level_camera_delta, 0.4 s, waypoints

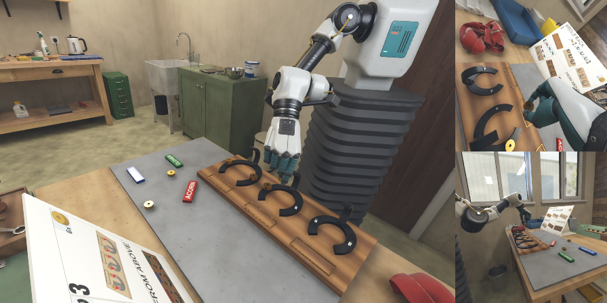R 150 304 424, 0 100 0, -19 0 -98, 8, tips 15 31 124, 15 64 125, 6 45 63, -10 42 56, -22 42 51. Base. Camera 447, 2 50 87, 100 -5 0

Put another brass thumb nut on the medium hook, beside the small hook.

R499502496500500500492t501515495i502485495m500500500r500499501l501499500 B501499499
